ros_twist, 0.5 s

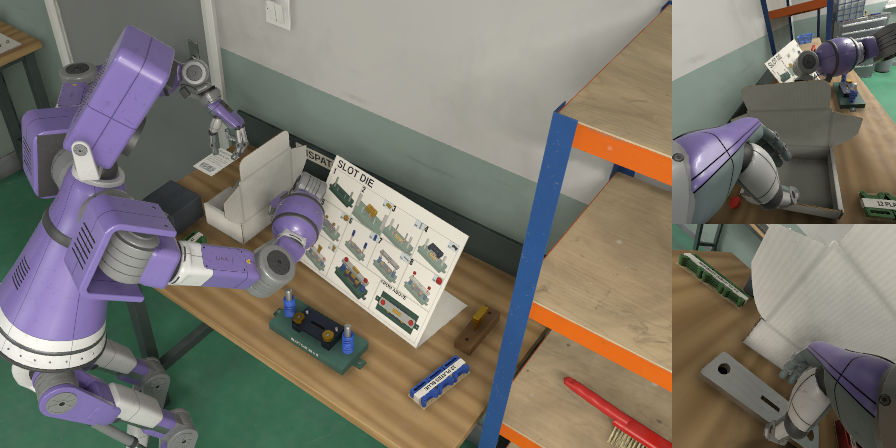R 528 71 46, 13 3 -99, -23 97 0, 63, tips 15 8 125, 24 86 126, 6 86 125, -10 40 66. L 454 268 197, -30 -20 -93, -73 68 9, 36, tips 15 -21 124, 24 -72 125, 7 -72 126, -10 -40 66. Base. Camera -131 -1273 1398, 38 64 -67, 85 -52 -1

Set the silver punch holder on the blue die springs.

right_twist: {linear: {x: -0.002, y: 0.000, z: -0.052}, angular: {x: 0.00, y: 0.00, z: 0.00}}
right_gripper: {position: 0.049}
right_thumb: {thumb_x: 0.000, thumb_y: 0.014, thumb_z: 0.000}
right_index: {index_x: 0.000, index_y: -0.012, index_z: 0.000}
right_middle: {middle_x: 0.000, middle_y: -0.019, middle_z: 0.000}
right_ring: {ring_x: 0.000, ring_y: 0.000, ring_z: 0.000}
left_twist: {linear: {x: 0.000, y: 0.000, z: 0.000}, angular: {x: 0.00, y: 0.00, z: 0.00}}
left_gripper: {position: 0.036}
left_thumb: {thumb_x: 0.000, thumb_y: 0.000, thumb_z: 0.000}
left_index: {index_x: 0.000, index_y: 0.000, index_z: 0.000}
left_middle: {middle_x: 0.000, middle_y: 0.000, middle_z: 0.000}
left_ring: {ring_x: 0.000, ring_y: 0.000, ring_z: 0.000}
cmd_vel: {linear: {x: 0.000, y: 0.000}, angular: {z: 0.000}}
